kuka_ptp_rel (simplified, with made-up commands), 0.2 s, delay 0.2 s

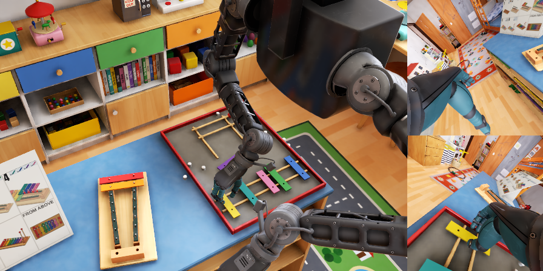R joints -1 28 -78 112 -35 -79 85, 222 -19 47, 4 0 -100, 100 0 4, 26, tips 15 26 124, 24 67 125, 6 67 125, -10 40 66. L joints 33 83 -62 130 30 -52 67, 429 318 239, 0 0 -100, -100 0 0, 96, tips 15 12 123, 21 -106 124, 4 -106 125, -13 -107 122. Torso joints 509. Camera 716 664 1171, -36 -61 -71, -86 50 1

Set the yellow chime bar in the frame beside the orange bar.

R: PTP_REL {A1 -0.17, A2 -0.33, A3 0.03, A4 -2.33, A5 -0.46, A6 1.70, A7 1.15}
R: GRIP(26.0)
